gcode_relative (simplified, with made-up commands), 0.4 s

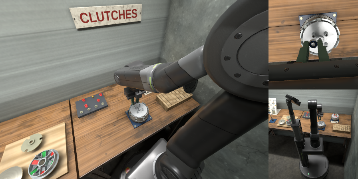R 124 345 1002, 0 1 -100, 98 -20 0, 19. Base. Head 50 45. Camera -118 63 1476, 46 54 -71, 77 -64 0

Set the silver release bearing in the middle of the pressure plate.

G91 G1 X13.3 Y-18.2 Z-30.9 A0.0 B0.0 C0.0 S0.4
